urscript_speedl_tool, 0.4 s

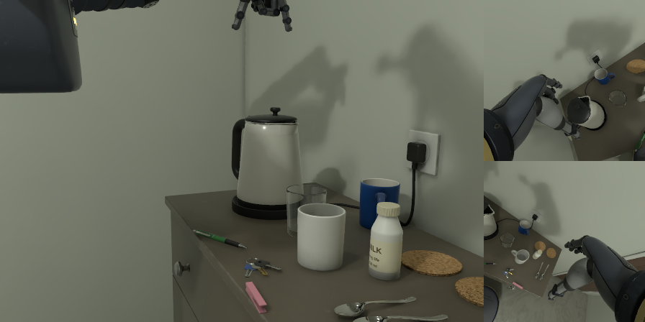R 60 -184 622, 0 100 0, 93 0 36, 96, tips 15 -12 123, 21 106 124, 4 106 125, -13 107 122, -28 104 102. L 44 -90 1004, 0 100 0, -93 0 -36, 72, tips 15 12 123, 15 -105 124, 6 -43 74, -10 -40 66, -21 -39 60. Camera 1277, 0 19 98, 100 0 0

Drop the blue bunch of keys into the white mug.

speedl(in_tool([0.000, 0.000, 0.000, 0.00, 0.00, 0.00]), a=5) # right
rq_move(0) # right
set_thumb([0.000, 0.000, 0.000]) # right
set_index([0.000, 0.000, 0.000]) # right
set_middle([0.000, 0.000, 0.000]) # right
set_ring([0.000, 0.000, 0.000]) # right
set_little([0.000, 0.000, 0.000]) # right
speedl(in_tool([0.060, 0.035, 0.080, 0.00, 0.00, 0.00]), a=5) # left
rq_move(133) # left
set_thumb([0.001, -0.039, 0.001]) # left
set_index([-0.001, 0.061, -0.030]) # left
set_middle([0.000, 0.000, 0.000]) # left
set_ring([0.000, 0.000, 0.000]) # left
set_little([0.000, 0.000, 0.000]) # left
